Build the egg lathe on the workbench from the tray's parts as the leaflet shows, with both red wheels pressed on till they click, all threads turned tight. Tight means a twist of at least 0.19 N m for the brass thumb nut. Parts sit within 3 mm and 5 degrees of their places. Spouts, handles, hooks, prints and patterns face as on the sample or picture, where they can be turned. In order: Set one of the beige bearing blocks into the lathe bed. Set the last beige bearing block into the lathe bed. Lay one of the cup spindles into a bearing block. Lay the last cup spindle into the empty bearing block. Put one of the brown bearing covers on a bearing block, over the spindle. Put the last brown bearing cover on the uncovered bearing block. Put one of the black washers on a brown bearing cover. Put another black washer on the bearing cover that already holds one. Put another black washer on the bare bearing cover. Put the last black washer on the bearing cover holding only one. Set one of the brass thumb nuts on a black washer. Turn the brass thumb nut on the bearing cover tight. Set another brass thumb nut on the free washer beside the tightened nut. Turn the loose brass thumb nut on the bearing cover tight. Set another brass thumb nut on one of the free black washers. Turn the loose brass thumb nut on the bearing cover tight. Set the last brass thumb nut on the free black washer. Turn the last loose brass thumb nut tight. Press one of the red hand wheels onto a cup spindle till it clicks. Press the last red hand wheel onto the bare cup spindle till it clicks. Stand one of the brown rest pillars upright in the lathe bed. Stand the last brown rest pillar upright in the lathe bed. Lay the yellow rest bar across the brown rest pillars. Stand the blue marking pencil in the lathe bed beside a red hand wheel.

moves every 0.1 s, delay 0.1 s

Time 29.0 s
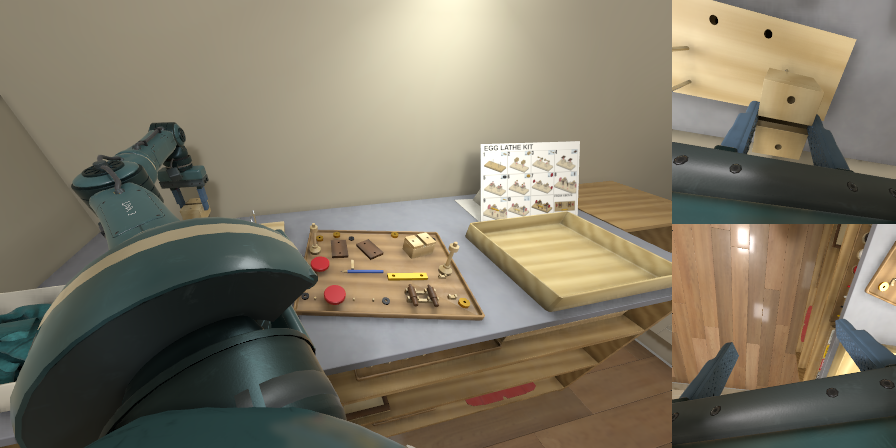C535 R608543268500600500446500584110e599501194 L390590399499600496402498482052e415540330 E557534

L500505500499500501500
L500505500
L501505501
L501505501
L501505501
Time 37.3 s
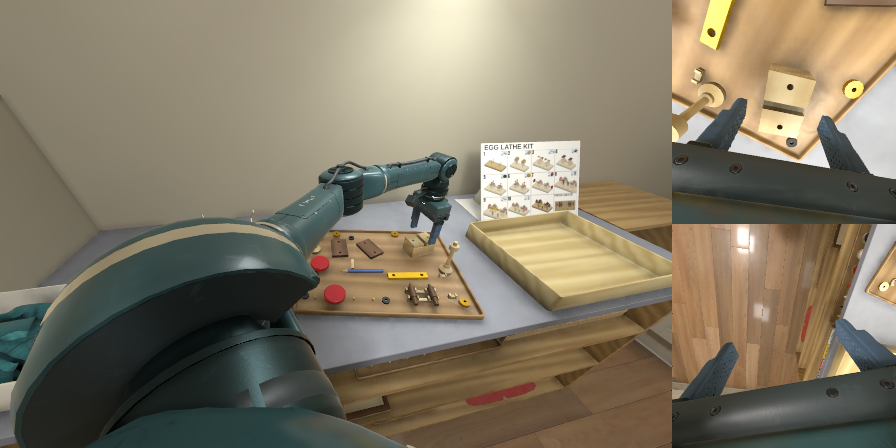C534 R608543268500600500446500584110e598500194 L565608388499600499469500595080e502550350 E557534

L500517500
L500514500
L500509500
L500505500
L500502500
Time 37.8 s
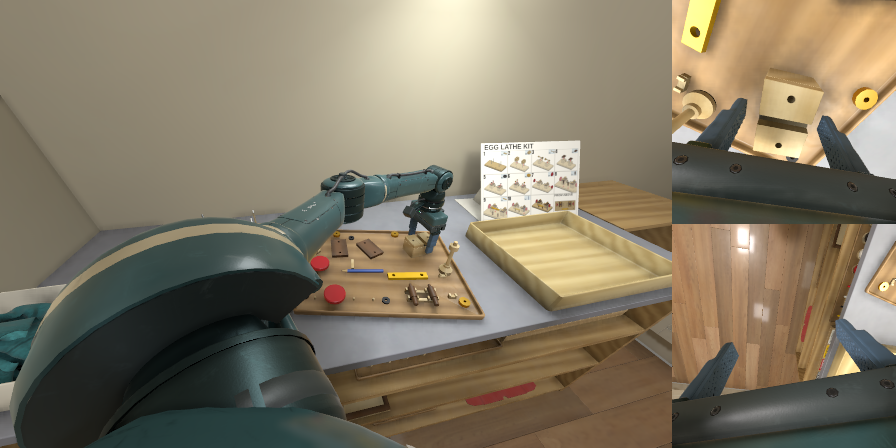C535 R608543268500600500446500584110e598500194 L565616388499600499469500595080e502554349 E557534

hold
L500500500500500500460
L500500500500500500460
L500500500500500500460
L500500500500500500460
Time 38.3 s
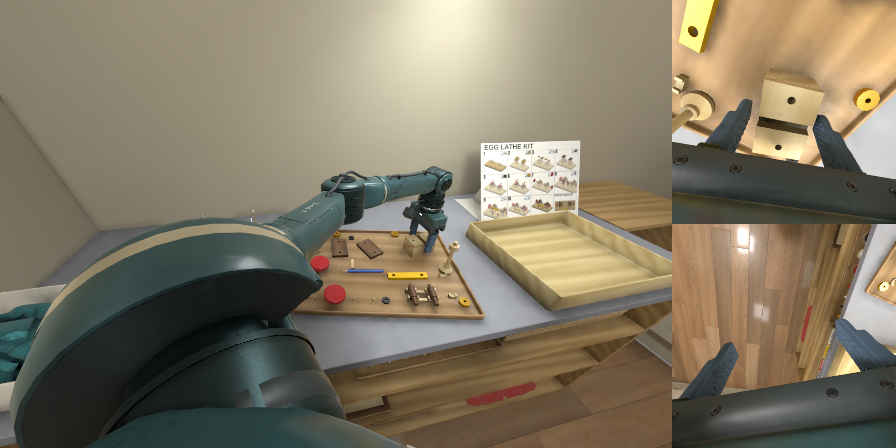C535 R608543268500600500446500584110e598500194 L565616388499600499469500595065e502554349 E557534

L500500500500500500460
L500500500500500500490
L500499500500500500490
L500496500500500500490
L500491500
L500484500
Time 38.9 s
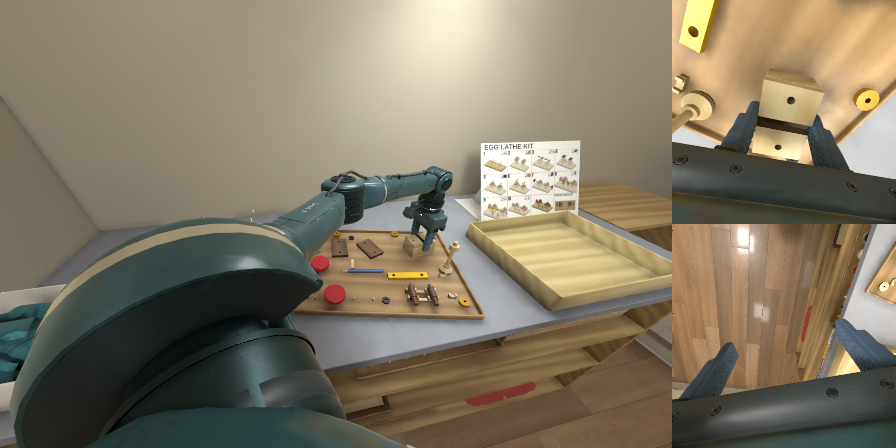C535 R608543268500600500446500584110e598500194 L565616388499600499469501595052e502554349 E557534

L500479500
L500479500
L500482500
L500489500
hold
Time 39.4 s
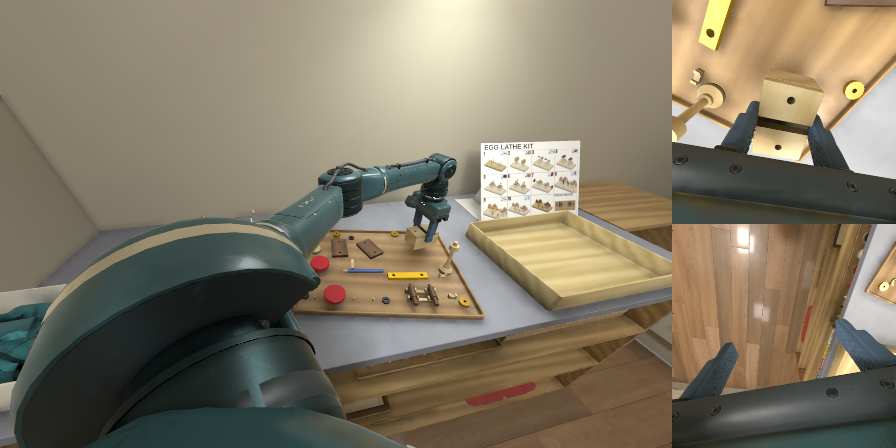C535 R608543268500600500446500584110e598500194 L565607388499600499469500595052e501550350 E557534

hold
hold
L500489500
L497477501
L484471506500501500500
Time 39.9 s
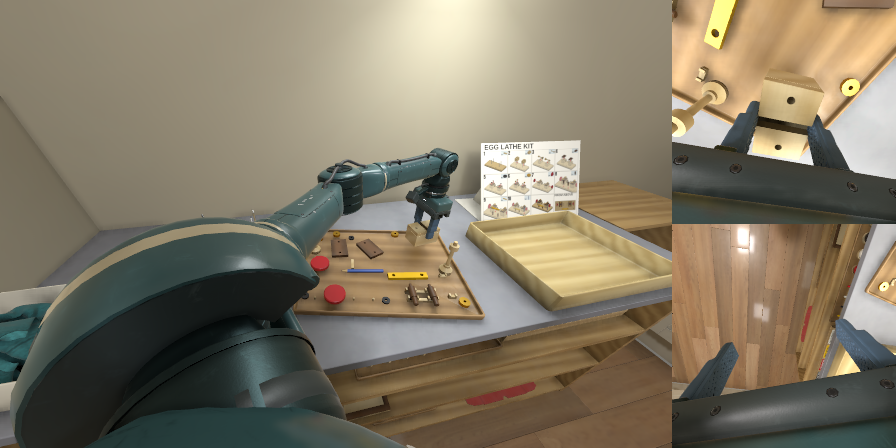C535 R608543267500600500446500584110e598500194 L565603388499600499469501595052e501549350 E557534

L469472512500503500500
L456478518499508500500e461489511
L449484520499514500500e458491510
L446489521500520500500e458495508
L446491521500524500500e459497505
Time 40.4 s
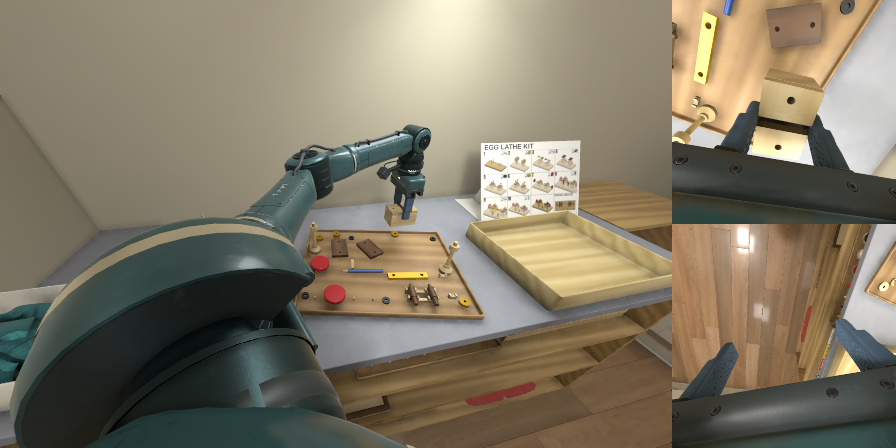C535 R608543268500600500446500584110e598500194 L545591396499600499484501599052e486543355 E557534

L446492521500526500500
L445493520500526500500
L444493518500526500500
L444493516500526501500
L444493513500526501500
